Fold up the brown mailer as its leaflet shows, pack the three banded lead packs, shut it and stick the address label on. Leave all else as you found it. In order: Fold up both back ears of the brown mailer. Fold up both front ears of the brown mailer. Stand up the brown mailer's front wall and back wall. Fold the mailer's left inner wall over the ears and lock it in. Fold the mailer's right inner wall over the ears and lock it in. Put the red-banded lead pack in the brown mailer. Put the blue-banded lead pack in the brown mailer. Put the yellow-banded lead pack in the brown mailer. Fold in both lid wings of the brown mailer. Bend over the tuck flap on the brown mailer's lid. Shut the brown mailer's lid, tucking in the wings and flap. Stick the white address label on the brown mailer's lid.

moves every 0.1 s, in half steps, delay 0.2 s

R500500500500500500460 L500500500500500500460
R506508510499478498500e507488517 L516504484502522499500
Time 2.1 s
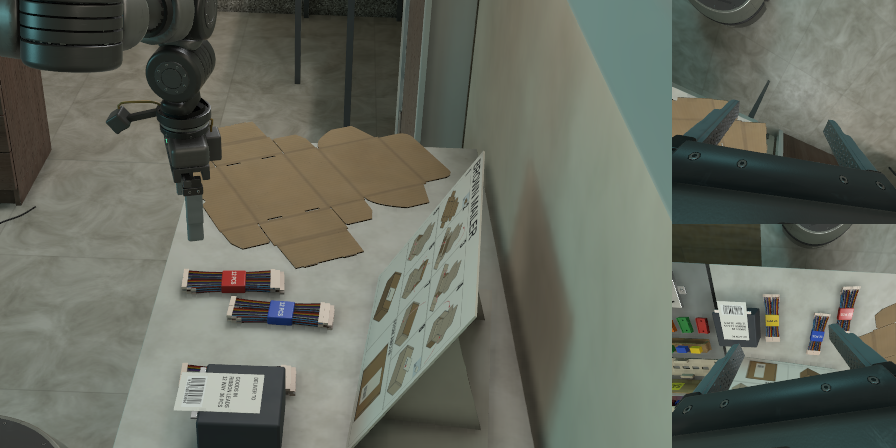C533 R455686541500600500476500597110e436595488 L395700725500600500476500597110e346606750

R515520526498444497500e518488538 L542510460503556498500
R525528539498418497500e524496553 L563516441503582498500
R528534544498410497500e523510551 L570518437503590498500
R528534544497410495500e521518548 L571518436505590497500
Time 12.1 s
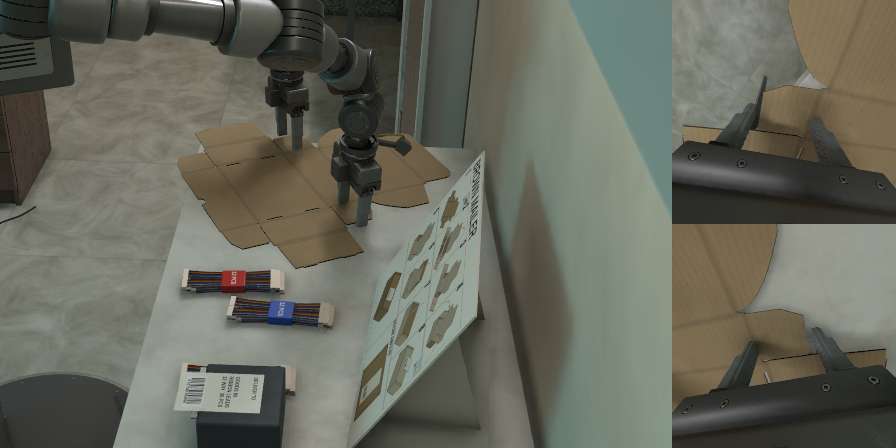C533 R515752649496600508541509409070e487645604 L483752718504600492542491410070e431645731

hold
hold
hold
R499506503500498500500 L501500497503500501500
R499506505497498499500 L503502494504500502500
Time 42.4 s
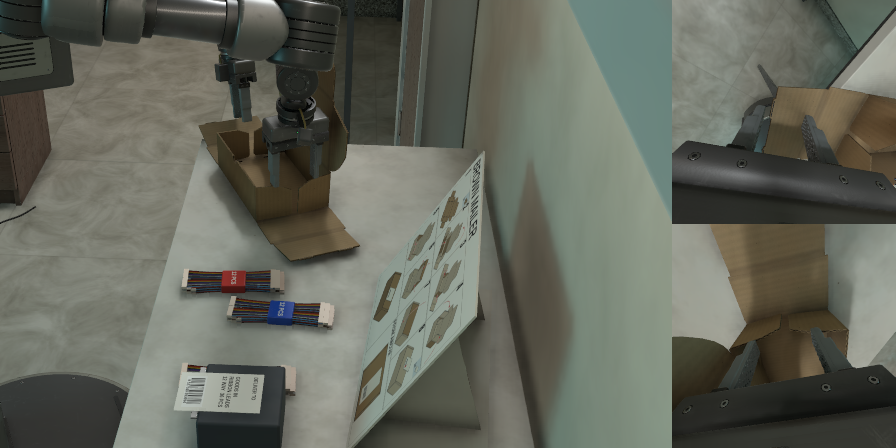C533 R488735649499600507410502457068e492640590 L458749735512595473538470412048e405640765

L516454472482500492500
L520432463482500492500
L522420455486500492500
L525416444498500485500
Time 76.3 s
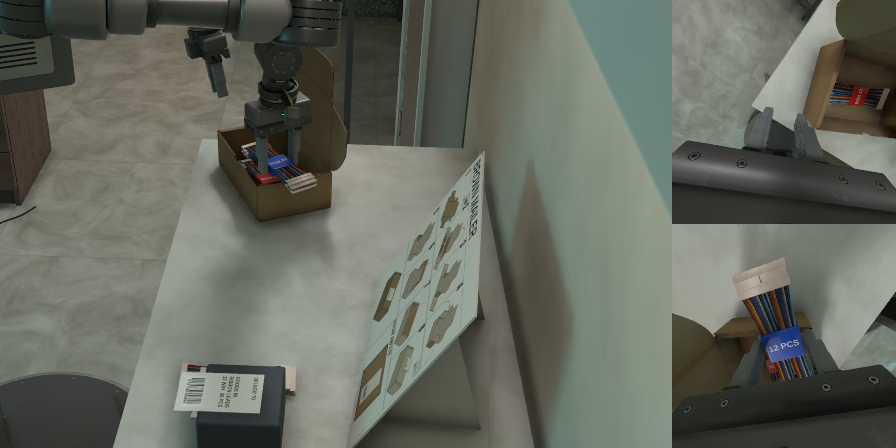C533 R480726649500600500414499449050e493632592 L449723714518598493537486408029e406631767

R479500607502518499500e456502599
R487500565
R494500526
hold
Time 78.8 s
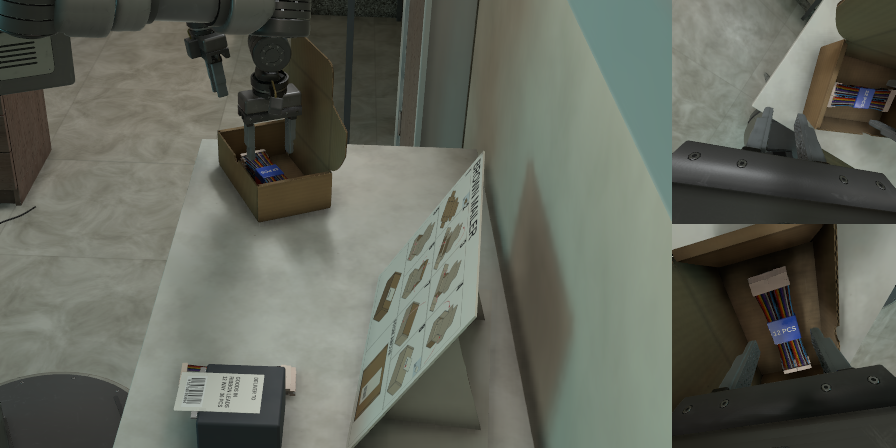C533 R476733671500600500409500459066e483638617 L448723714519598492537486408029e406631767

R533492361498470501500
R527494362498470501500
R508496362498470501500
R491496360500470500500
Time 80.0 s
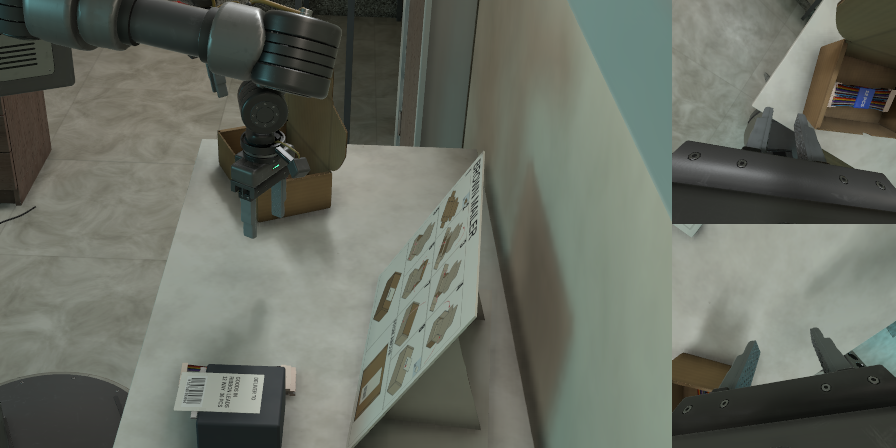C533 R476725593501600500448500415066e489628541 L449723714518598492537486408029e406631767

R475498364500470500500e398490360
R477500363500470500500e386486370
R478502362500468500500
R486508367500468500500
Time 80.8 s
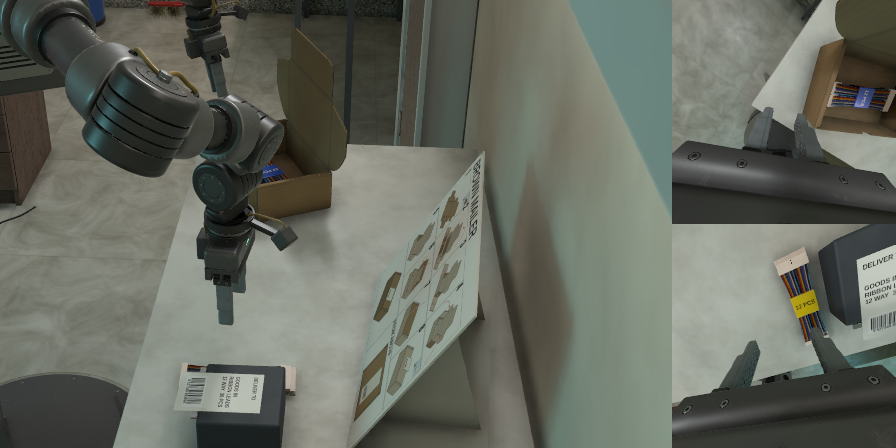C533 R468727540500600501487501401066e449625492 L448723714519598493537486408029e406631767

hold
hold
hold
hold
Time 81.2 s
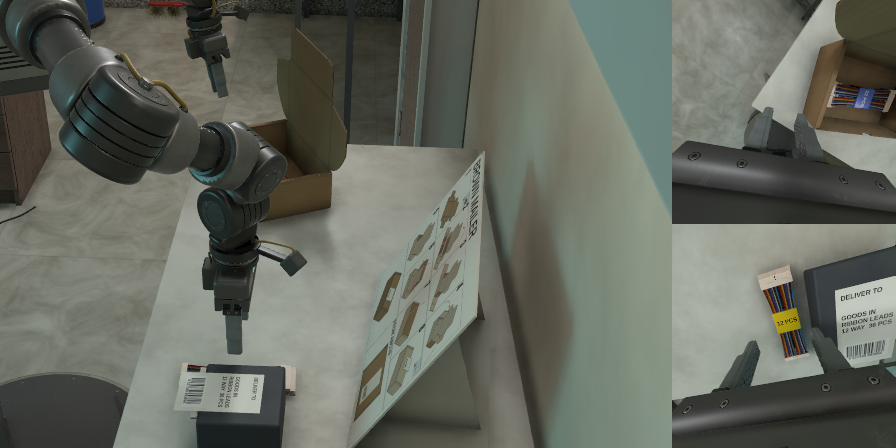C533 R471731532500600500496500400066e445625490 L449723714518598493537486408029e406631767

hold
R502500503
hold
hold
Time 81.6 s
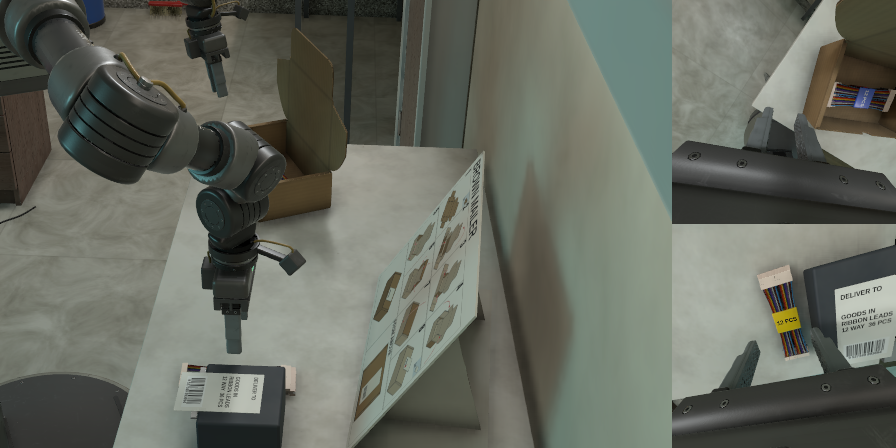C533 R471731532500600500496500400066e445625490 L449723714518598493537486408029e406631767

hold
R474500494500496500494
R447500489500492500500
R432500491
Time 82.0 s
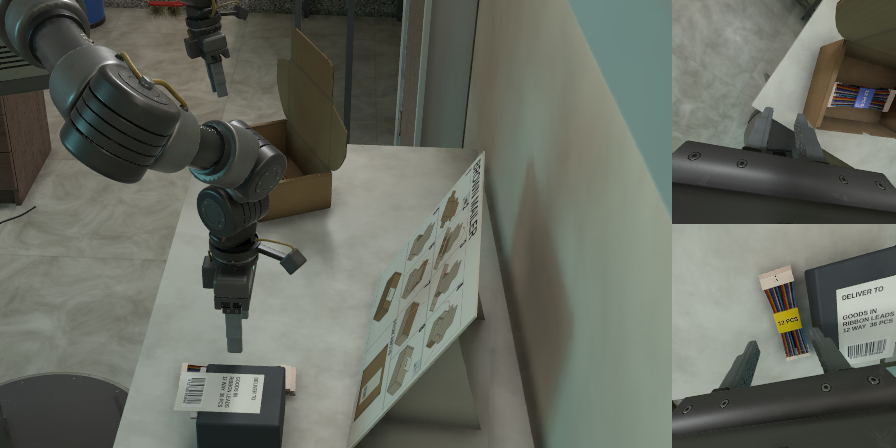C533 R471731533500600500496500400066e445625490 L448723714519598493537486408029e406631767

R437502495
R458512499
R479524500
R496544500
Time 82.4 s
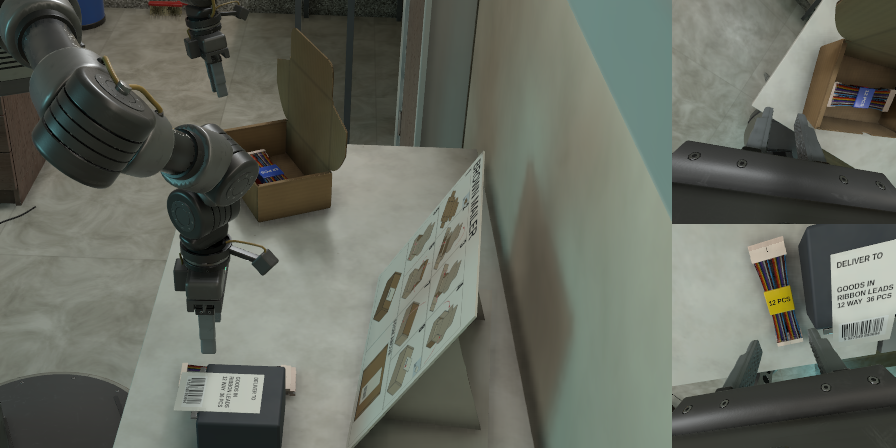C533 R460731531501600500499500400060e438625487 L448723714519598493537486408029e406631767

R500564500
R502574499
R503570501
R503556501500500500500e532528523
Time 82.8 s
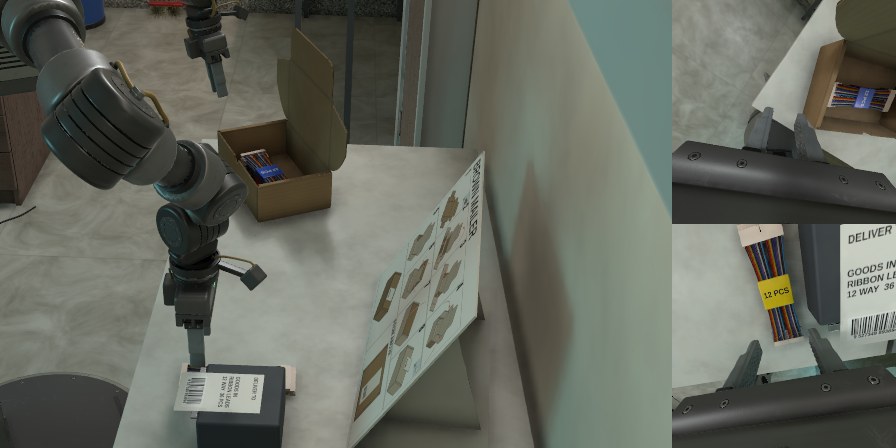C533 R457739531500600500499500400060e442626489 L448723714519598493537486408029e406631767

R500542500
R497522499
hold
R500500500
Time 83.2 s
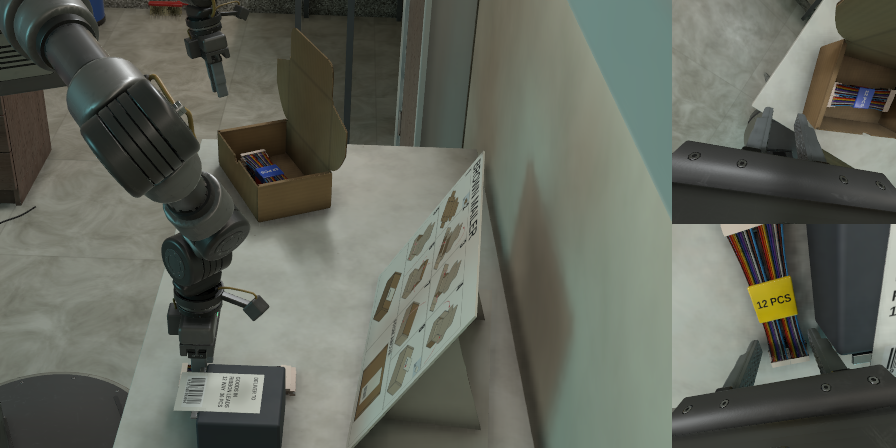C533 R458751531500600500499500400060e450632493 L449723714518598493537486408029e406631767

R500500500500500500483
hold
hold
hold
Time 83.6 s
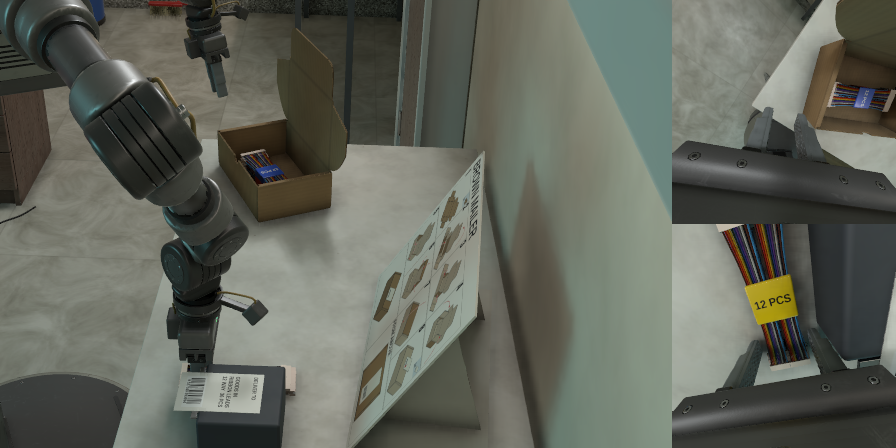C533 R458752531500600500499500400058e450632494 L448723714519598493537486408029e406631767

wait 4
R500498500
hold
hold
hold
R499446503
R498396513500502500500
R498372540500510500500
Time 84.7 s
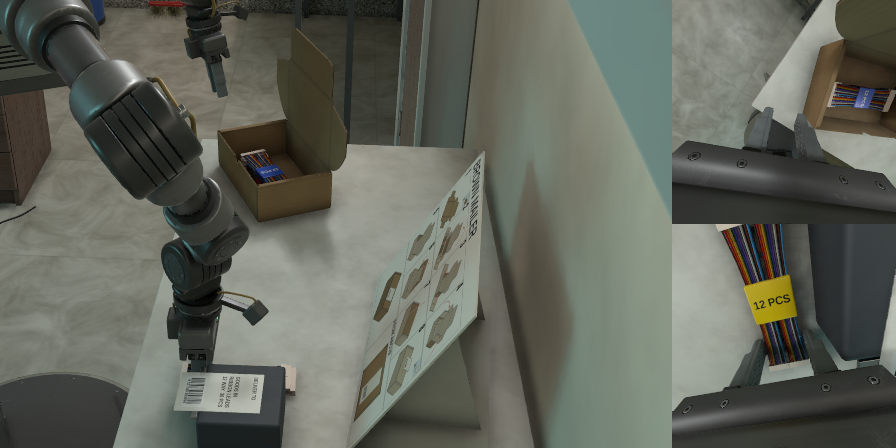C533 R458752531500600500499500400049e450632494 L448723714519598493537486408029e406631767

R496386569500518500500
R504414599498526501500
R513442622498530501500
R521472633498530501500e643528607
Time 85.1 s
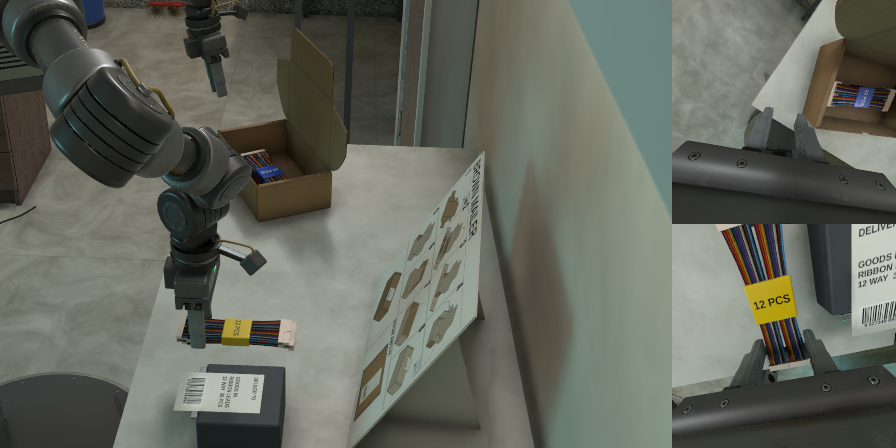C533 R457731538500600501493501400049e444626489 L448723714519598493537486408029e406631767

R523488637500530500500
R524494638500530500500e632518648
R523496639500532500500e618502660
R525498640500532500500e599494664
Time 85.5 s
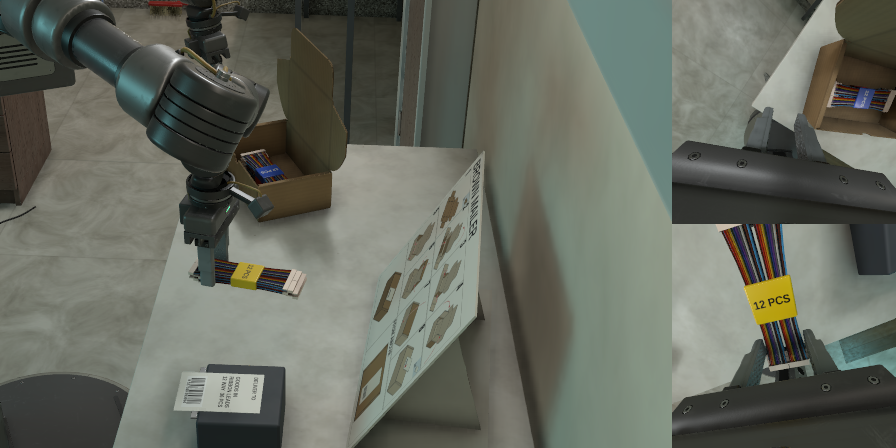C533 R461723563500600500473500404049e468630508 L449723714518598493537486408029e406631767

R526500637500530500500e578488658
R524500638500530500500e559484655
R525498636502530499500e540482650
R526496637502532499500e526486642
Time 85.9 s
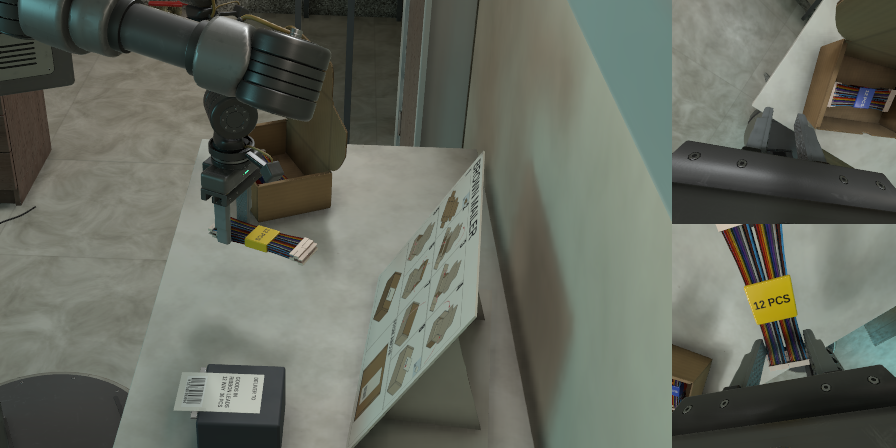C533 R466723590500600500454499411049e489630539 L448723714518598493537486408029e406631767

R526498637502530499500e515492630
R526498637500530500500
R524498638500530500500
R520498639502530499500
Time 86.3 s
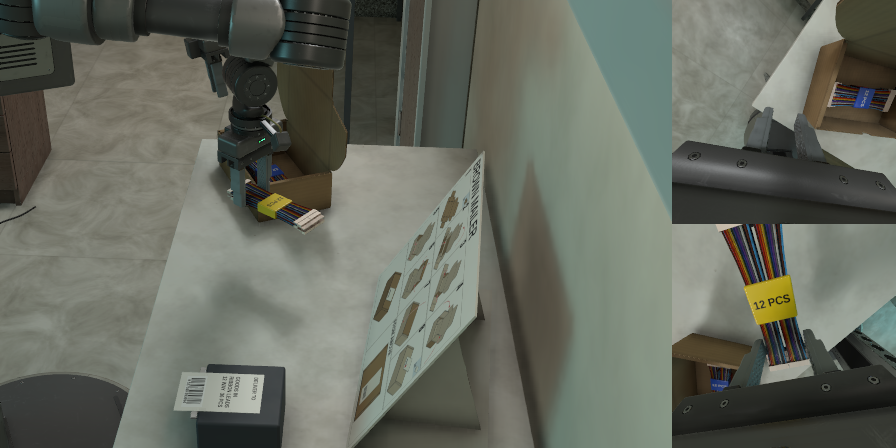C533 R471723617500600500436500423049e495628568 L448723714519598493537486408029e406631767

R514500637502530499500
R503502637502528499500
R491504637501526497500
R481506638501526497500e450510633
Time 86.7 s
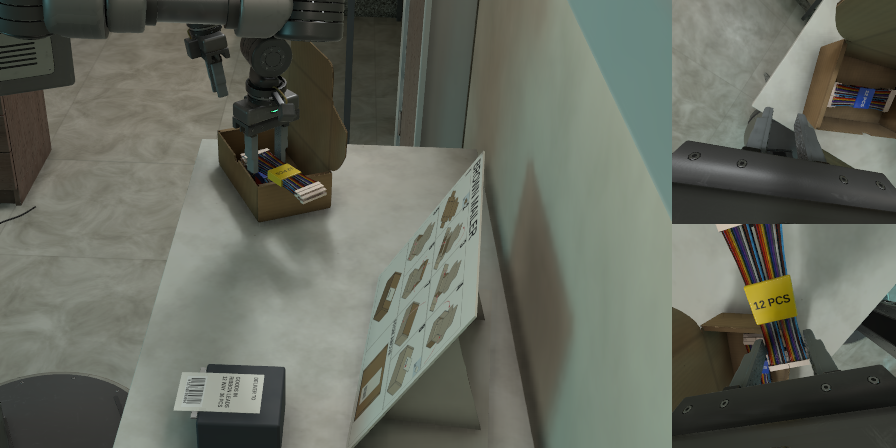C533 R476723644499600500422499438049e493629592 L449723714518598493537486408029e406631767

R476506634500524500500
R476504622500522500500
R479504604502518499500e439502595
R487502565e459496561
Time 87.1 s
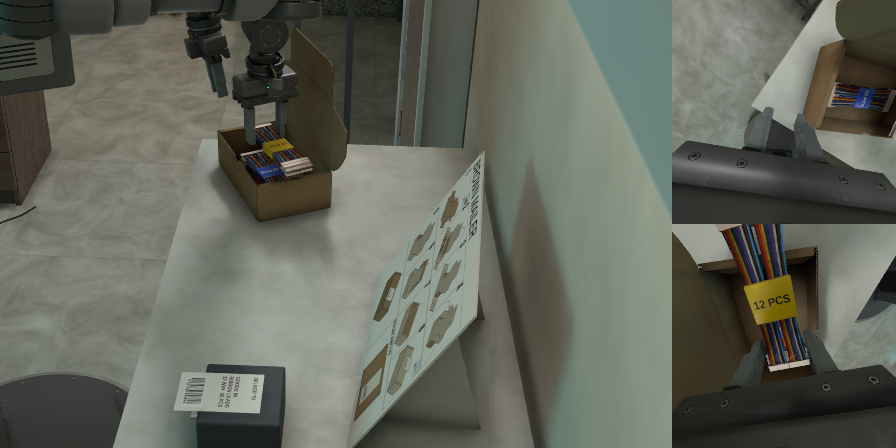C533 R473724671500600500412499453049e484631617 L448723714518598493537486408029e406631767

R496500525502504499500
hold
hold
hold
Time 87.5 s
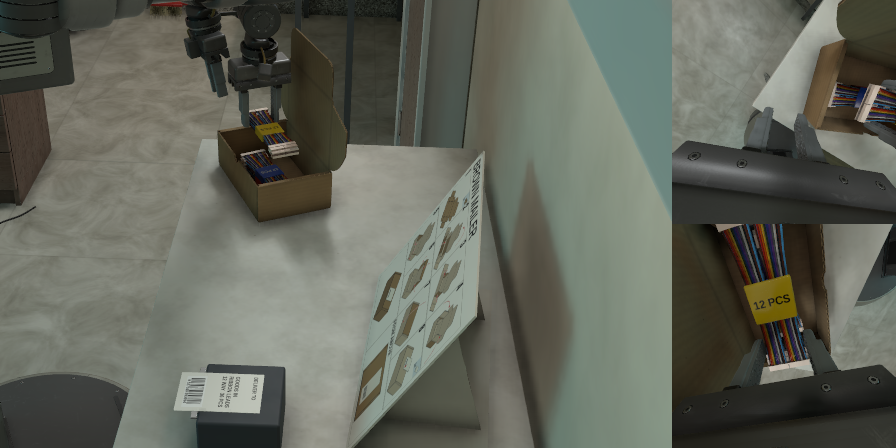C533 R470725686500600500408500461049e475632631 L448723714519598492537486408029e406631767

hold
R500536500
R499570498
R499580498
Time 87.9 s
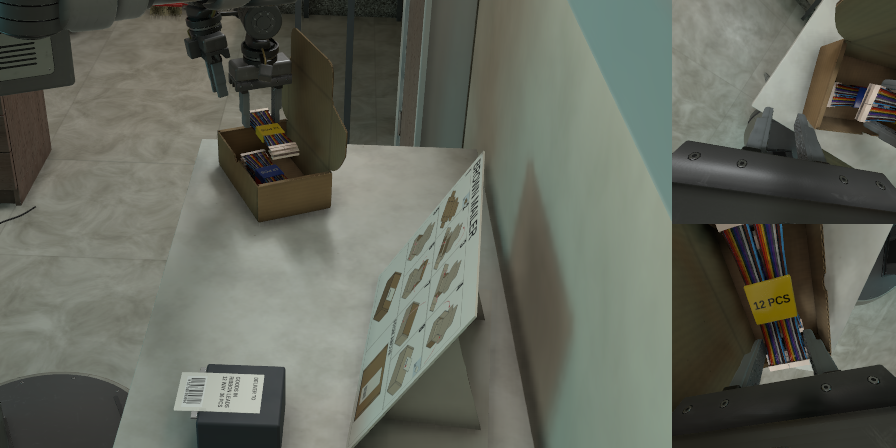C533 R470725686500600500408500461049e476632630 L449723714518598493537486408029e406631767

R502560499
R502546499
R500538500499500498517
R498522501
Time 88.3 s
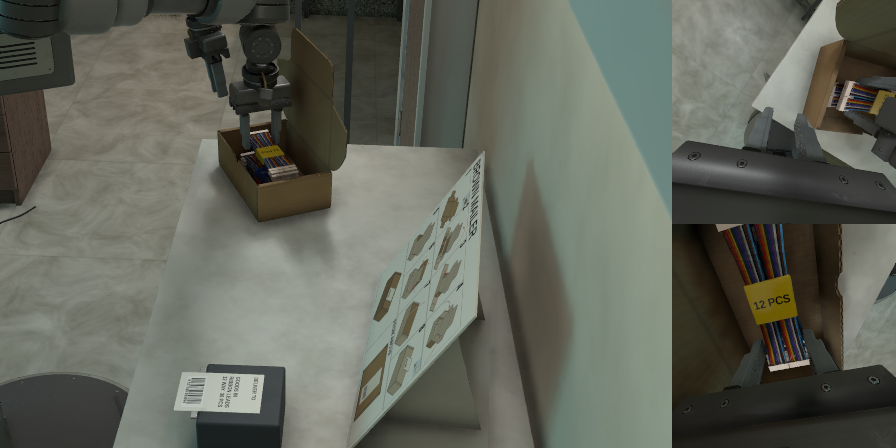C533 R470738686499600500408500461049e473641632 L449723714518598493537486408029e406631767

hold
R502500499
hold
hold
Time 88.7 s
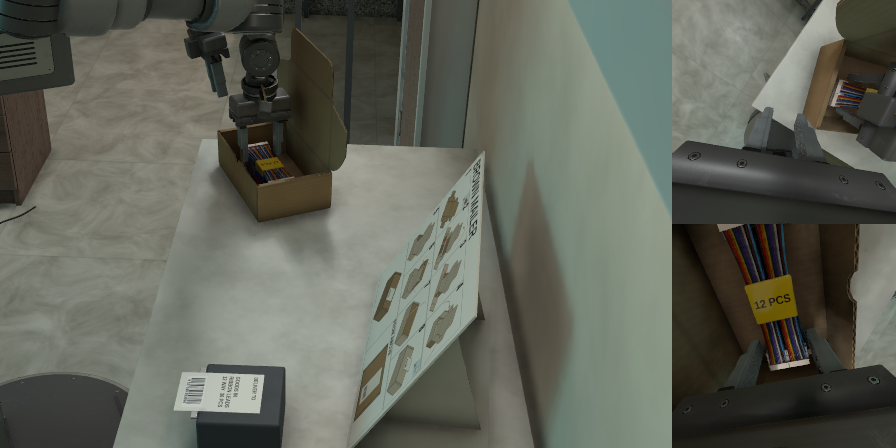C533 R470743686500600500408500461065e471644633 L448723714519598493537486408029e406631767

hold
hold
R500490500
R500446496
R502402487500496500464e537428476
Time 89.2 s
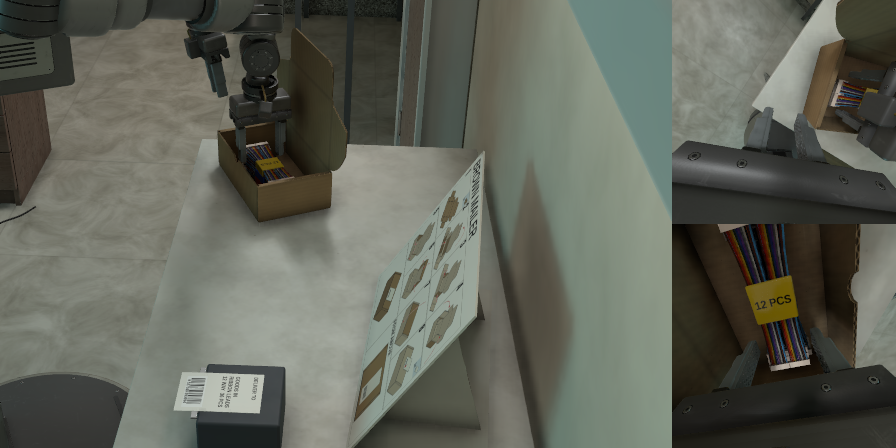C533 R470743686500600500408500461066e471644633 L448723714519598492537486408029e406631767

R510402464502470499500e550420455
R519428441503440498500e556430440
R526454421504420500500e559442418
R529466414504416500500
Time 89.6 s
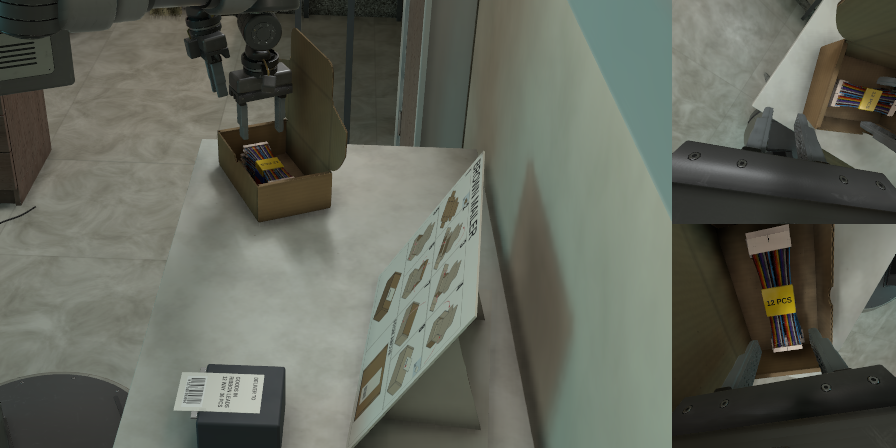C533 R471728682501600501414501450055e477634628 L448723714519598492537486408029e406631767

R531468410502414499500
R530468411503414498500
R528468412503416498500
R528466412503414498500 L500496500501502502500
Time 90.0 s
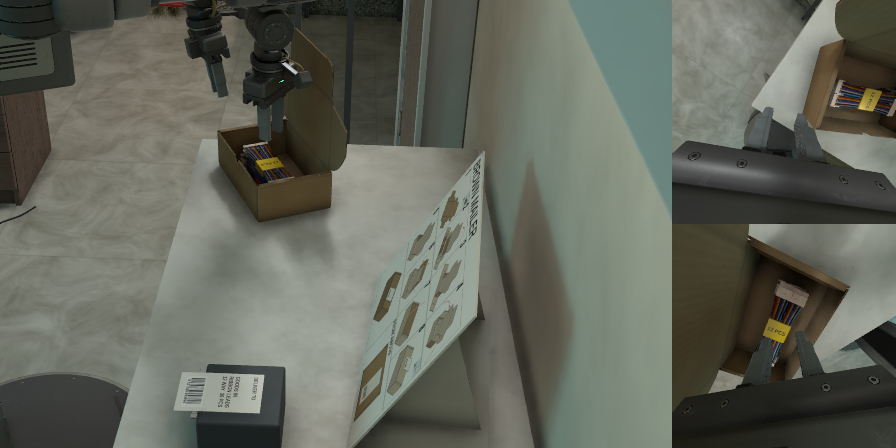C533 R477720665501600504455504411030e487623612 L449723714518598493537486408029e406631767

R528468412503414498500e521450409 L508484498504520502500
R529468414504414500500e516450408 L517468497505542501500
R531466418503414498500 L523460496506556503500
R529464430503416498500 L522458494506558503500
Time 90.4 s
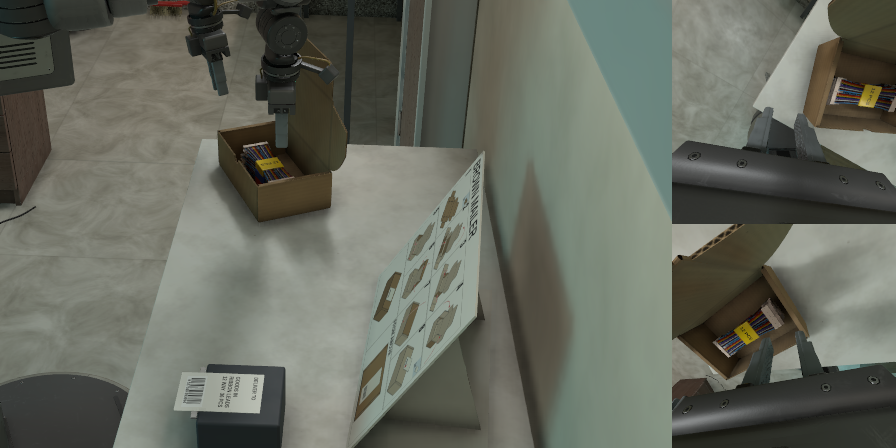C533 R483714647499600507512507401030e493614594 L449721714517598492529488405029e406630766

R524466454501414497500 L522458494506558503500
R519468480500412496500 L521458497506556503500
R516470500499412494500e492460509 L522458499506556503500
R517470509500414493500e489460518 L521460500506556503500e524454477
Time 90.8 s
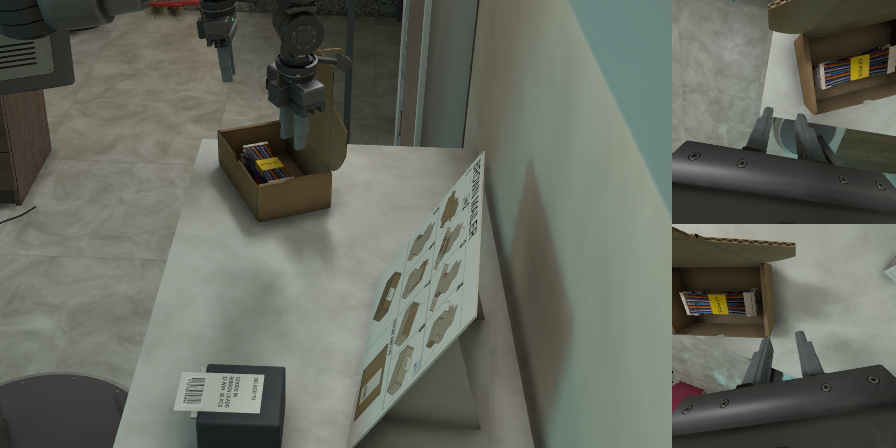C533 R488707635496600508565508424030e494605579 L454713713512599491491492401029e410622764

R519470512500416493500 L521462500506558503500
R522470515500414493500 L524464498506558503500
R538474522499414494500e493484525 L524470498506556503500
R554480534499416494500e495496535 L529472502506556503500
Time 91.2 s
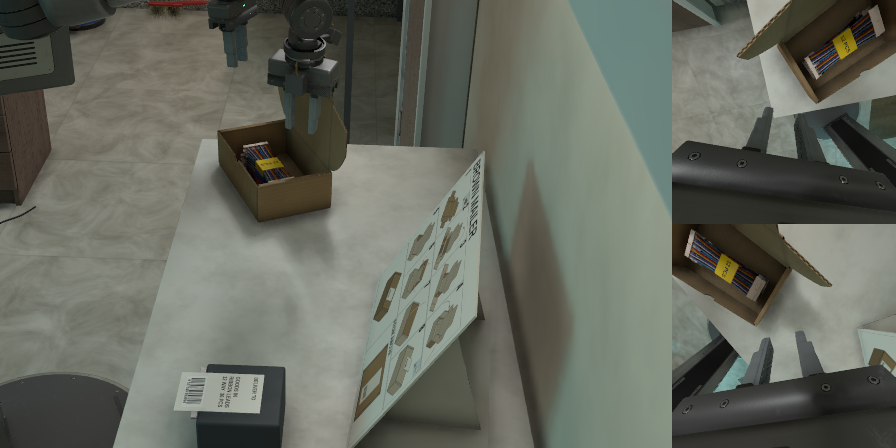C533 R491701637497600506596504473030e492598581 L458705713506599492453496412029e414614759

R574490548499424494500e496512549 L545474506507558500500
R580500551497436495500e495520556 L565474513506556499500
R555504535499460498500 L579486517504556500500
L584494518504552500500
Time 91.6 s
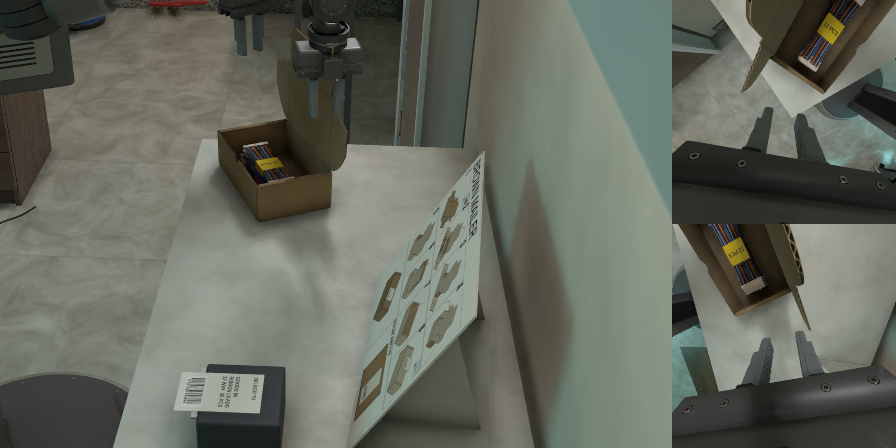C533 R503698644499600504596500527030e491596588 L465699713503600495423499436029e419607753

L556502514503536498500
L524498505
hold
hold
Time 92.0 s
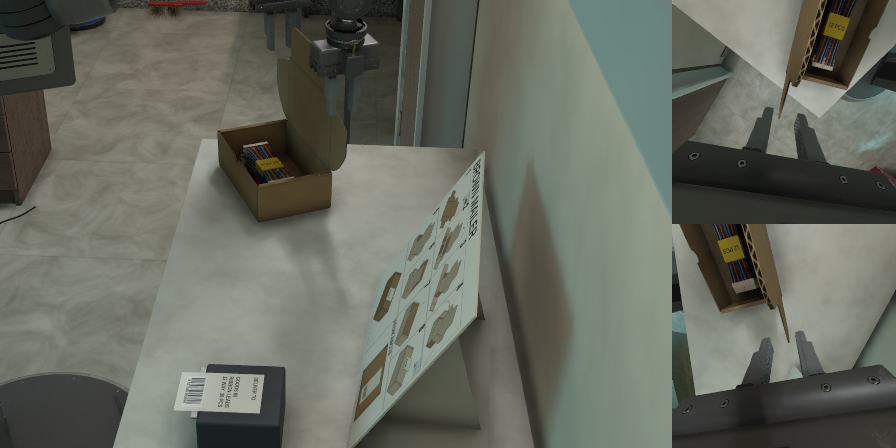C533 R508698647498600503592500539030e491599593 L479698716501600497408500461029e426605743

hold
hold
L501502497
R501500497 L500502496
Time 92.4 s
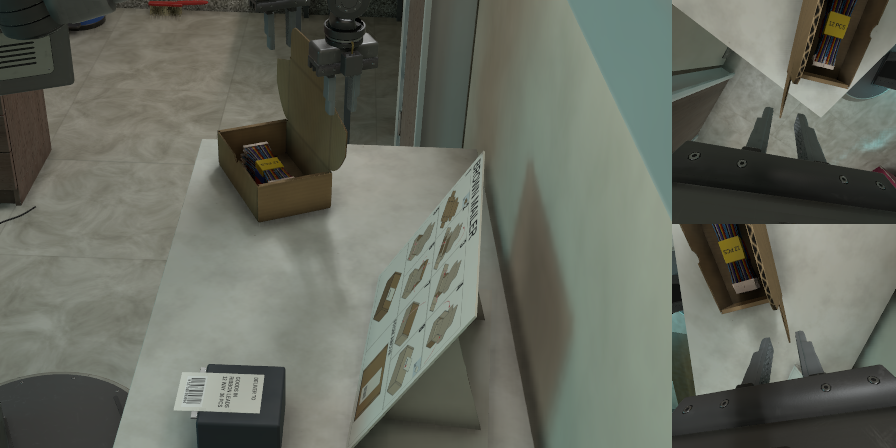C533 R508698647499600503592500539030e491599593 L479698716502600497408501461029e426605743

R499500498
L499500498
hold
hold
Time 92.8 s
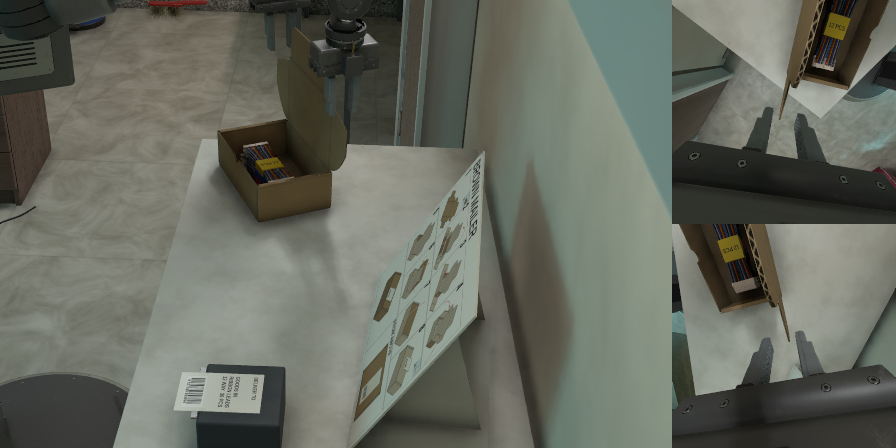C533 R508698647499600504592500539030e491599593 L479698716502600497408501461029e426605743

hold
R500522500 L500520500499498503500
R503544501499500503500 L501542502498496504500
R504558502498502504500 L502556503498496504500
R506554503498502504470 L504554502499496503471
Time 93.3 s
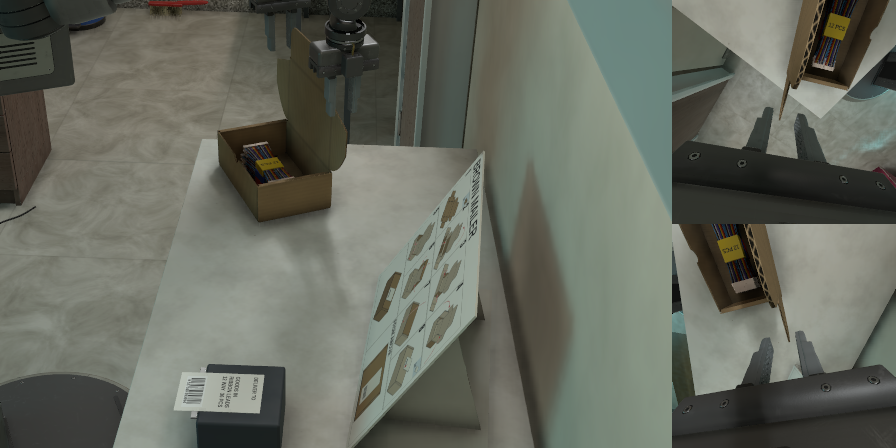C533 R508699647499600504592500539030e491599593 L479699716502600497408500461029e427606743

R502534503 L503534501
hold
L499498498500500500500
hold
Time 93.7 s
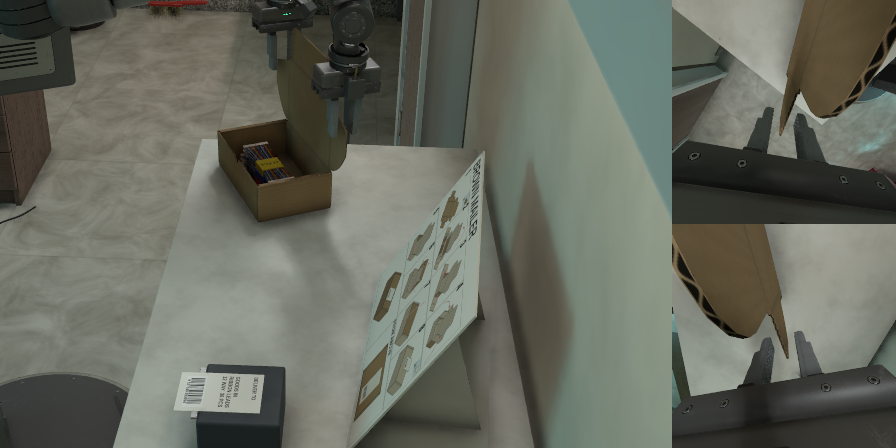C533 R509710647496600502593503538021e492607596 L480710716499600496409498458021e429613741

hold
hold
R500500500
R497500499500504500500 L497498499500496500500
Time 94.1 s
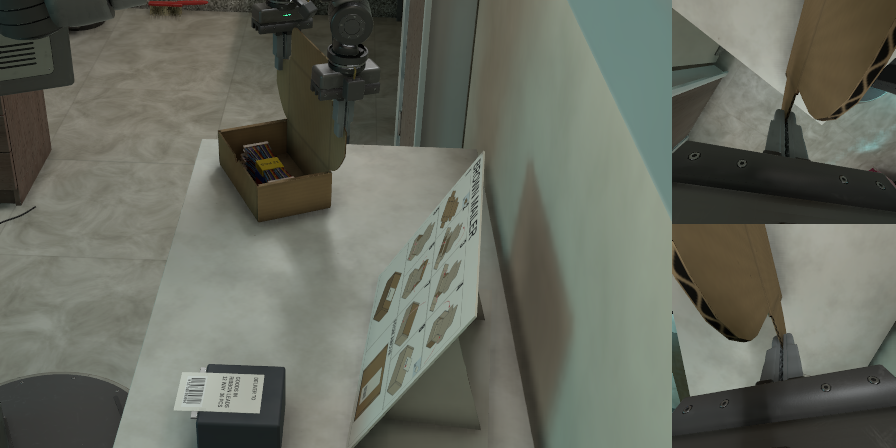C533 R509710647497600502593502538002e492607596 L479709716499600496409498458002e429613741

R489500497500524500500 L491500496500476500500
R481500495500548500500 L485500490500452500500
R472500495499572498500 L478500482501428502500
R465500499497590499500 L474500476501412502500
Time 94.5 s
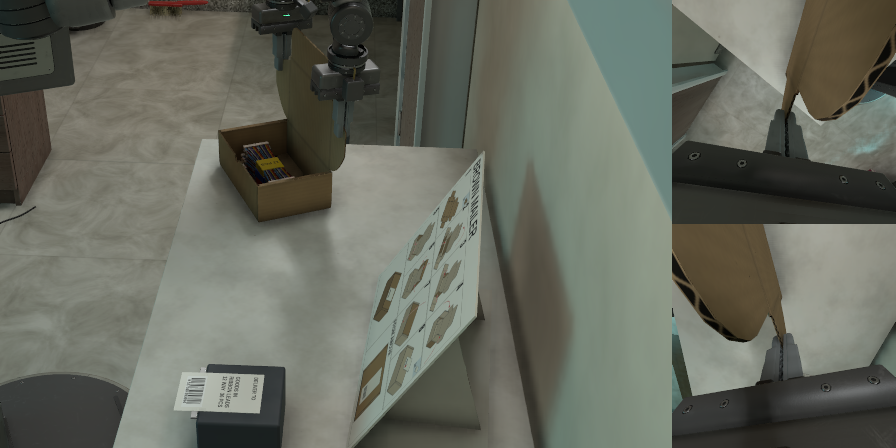C533 R508710647497600502595502532002e492607596 L479710716499600496412498453002e429614741

R460500507498602501500 L477500467501400502500
R459500512498608501500e502514496 L481500463501394502500e505504493
R463500519497608499500e498520513 L488500459501394502500e513498483
R467500526497606499500e498524520 L494500457501394502500e518488471
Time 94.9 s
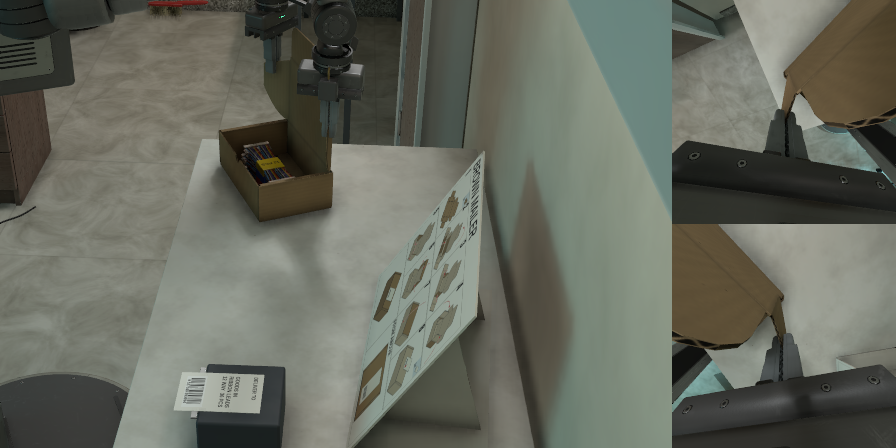C533 R502710647499600502597502476002e493611592 L474709712501600497450498413002e427617745

R474500527498598501500e496526525 L502500460501400502500e518500467
R478502526501586497500e496520521 L505502465502414499500e518492471
R474512511510556481500e499516503 L489512474508446482500e505494493
R465522495517524462500 L470522480515478461500
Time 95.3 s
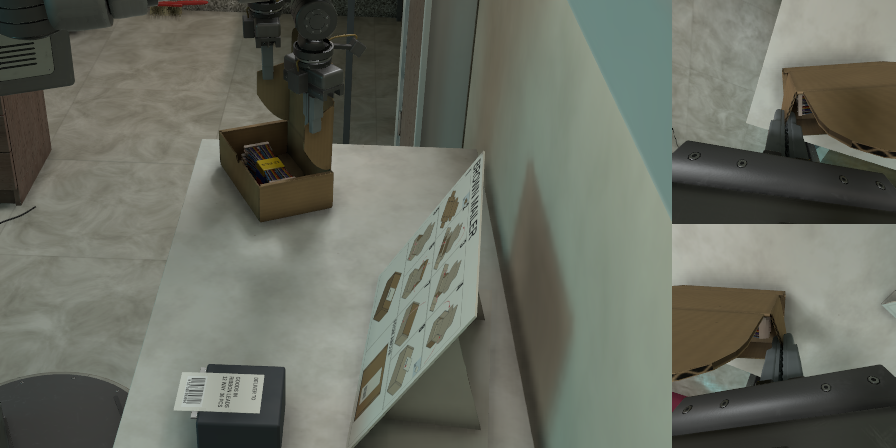C533 R495709651501600501558500418002e493615595 L473709704502600500519500402002e430616740

R458530483520504451500 L457530481520496451500
R459532482520498451500 L459532485520500451500
R470530485517494458500 L469530490518504459500
R484524488509490467500 L479524496516510472500
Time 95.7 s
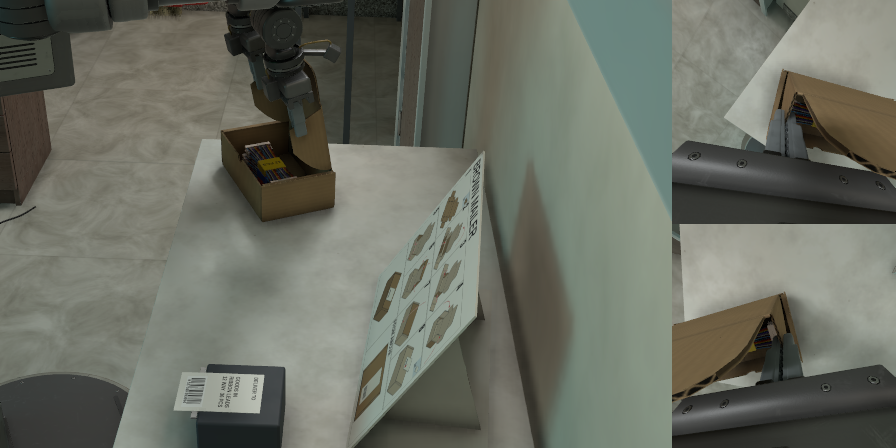C533 R489713651523597509536501407002e493619595 L469713699523597510542500409002e430617740

R494514490502486480500 L487514501513514486500
R499506491497484490500 L493506504510516497500
L498502504505512501500
R501500497497496499500 L498500501
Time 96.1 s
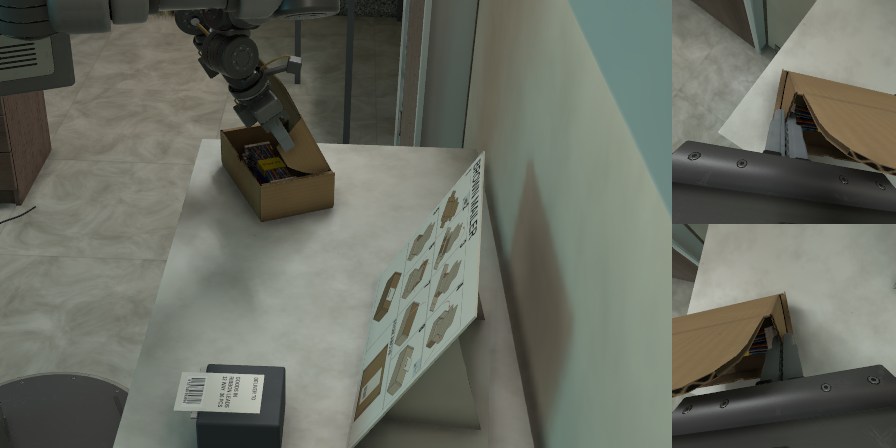C533 R485718649544588519542499409002e492624600 L464717698545587519537501407002e432622736

hold
L500500500
hold
R500500500500500500520
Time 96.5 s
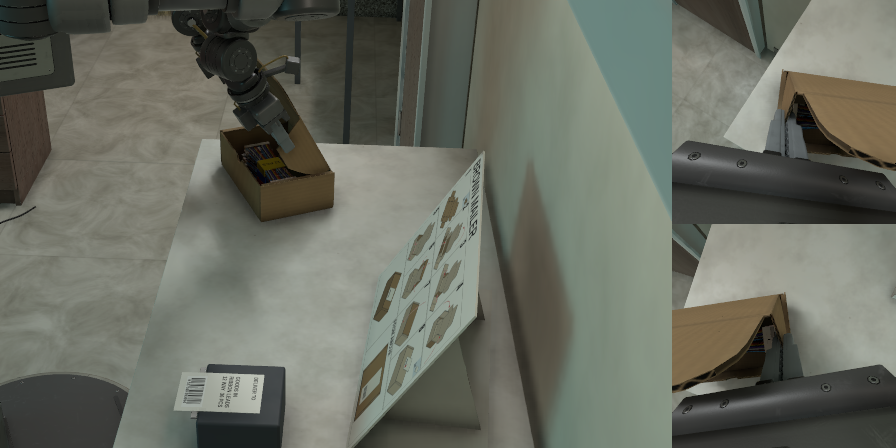C533 R485718648545587519546496411002e492624599 L464717698545587519532504405002e432622736

hold
hold
hold
hold
hold
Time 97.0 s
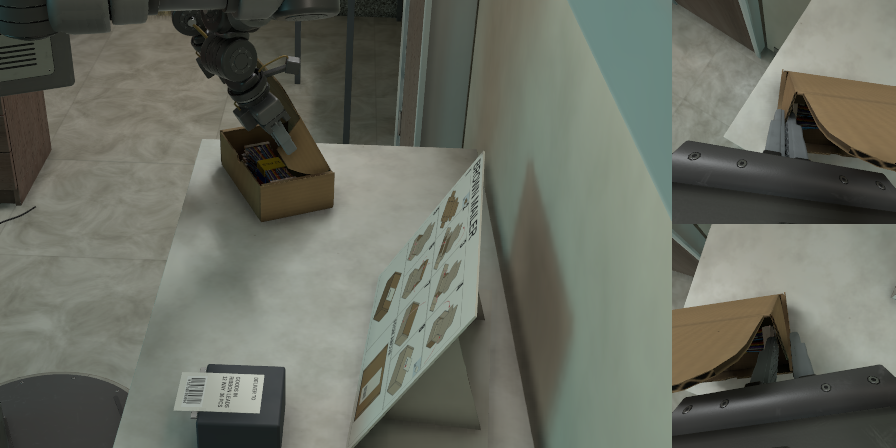C533 R485718648545587519546496412022e492624599 L464717698545587519532504405002e432622736

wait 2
R489478497e494464517
R473442490e487418538
R474424483504512507500e489398520
R489440476511530519500e505428465
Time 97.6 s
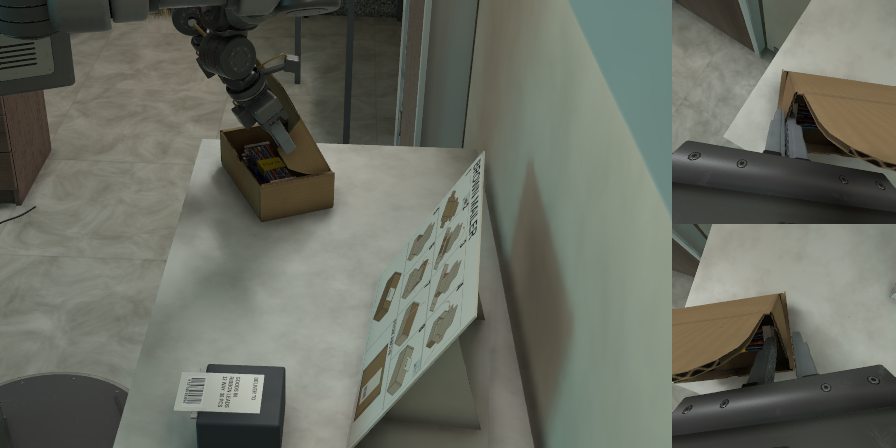C533 R484715648545587520546496411022e492623600 L464717698545587519532504405002e432622736

R508458474520546530500e517458421
R519468473522552534500
R522470478522552534538
R522468485522550534500
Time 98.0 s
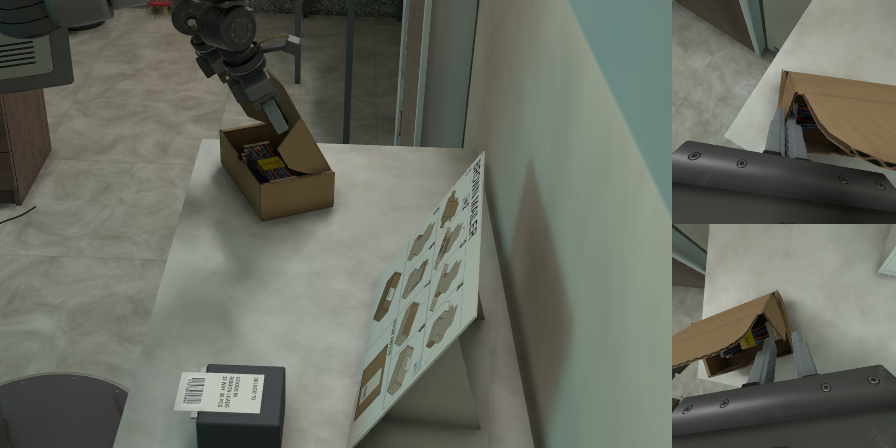C533 R482704644537591519526509404022e492608596 L464717699545587519532504405002e432622736

R522468494520552530500
R523470500513556527500
R526474506509560523500
R528474512506560522500e497484499
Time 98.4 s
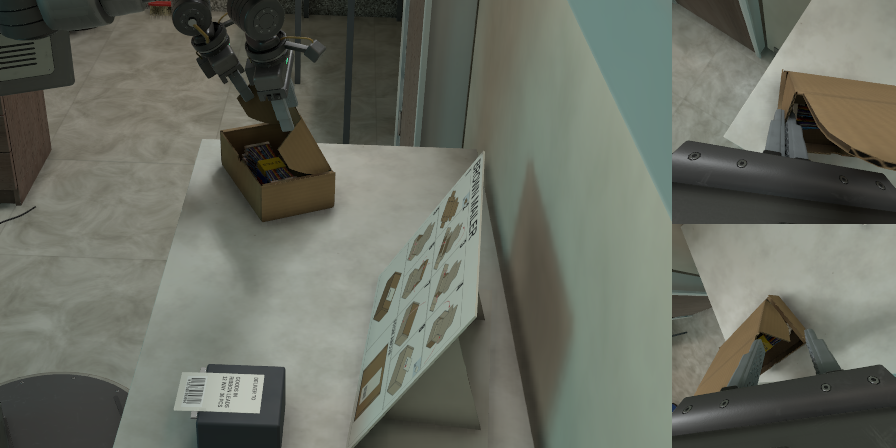C533 R487698641524595521487525404059e494605578 L464717698545587519532504405002e432622736

R530474515509562523500e496482498
R528474516509560523500e497488499
R527474515508560521500
R528474516508560521500
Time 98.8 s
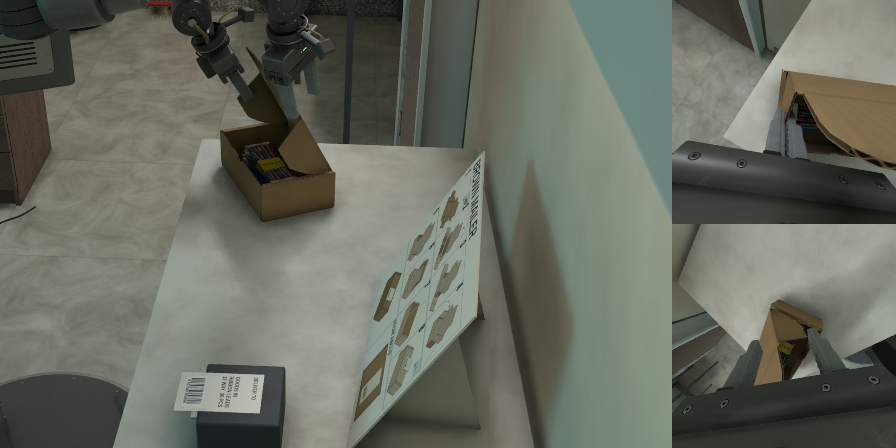C533 R492693643517597518445524420060e494602576 L464717698545587519532504405002e432622736

R523476524508556521520
R516480535507552519500
R496486560504538514500
R471498590501520506500
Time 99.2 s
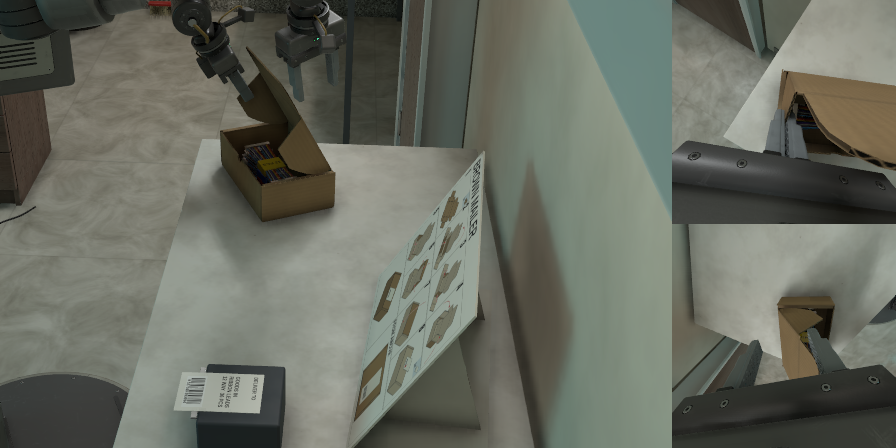C533 R497688647509598518415517449060e493601576 L464717698545587519532504405002e432622736

R456506604e484500604
R455510593
R464510569
R469512546
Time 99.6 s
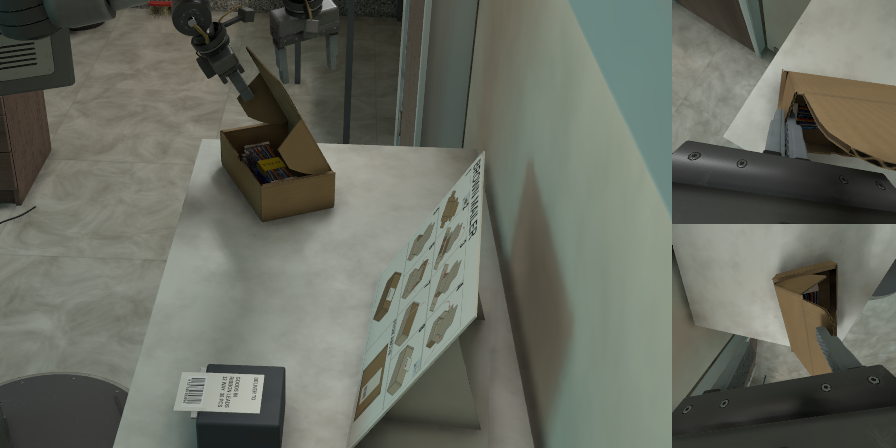C533 R492688664507598518409514461080e492602591 L464717698545587519532504405002e432622736

R477510527 L501500497500500500520
R486506512
L500500500
hold
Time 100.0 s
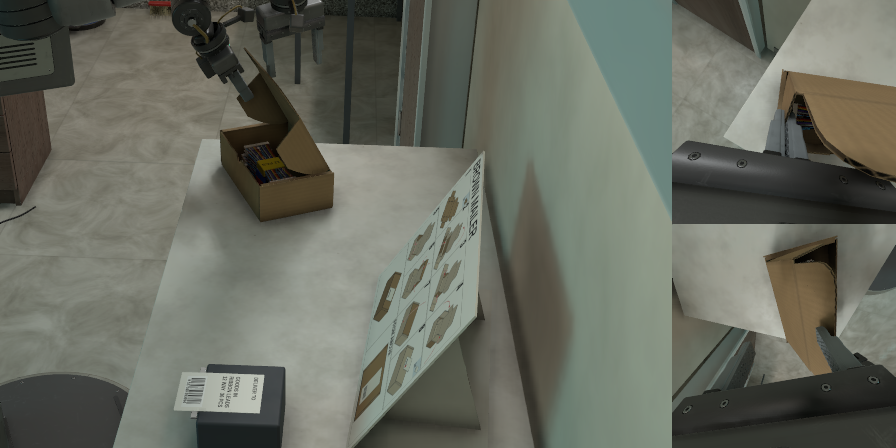C533 R487690672507598518409514461080e489603602 L464717698545587519532504405002e432622736

hold
hold
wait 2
L495490499
L487472494
